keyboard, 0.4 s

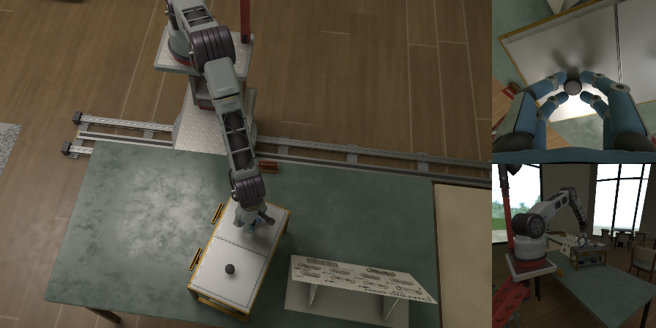R 10 1371 500, 2 100 -1, -62 0 -79, 20, tips 18 -18 147, 18 17 147, -18 17 146, -18 -17 146. Base. Camera 1607, 0 89 46, 100 0 0

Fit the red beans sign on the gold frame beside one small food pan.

> r16 w1 thumb 1 2 0 index 0 -1 0 ring 0 1 -1
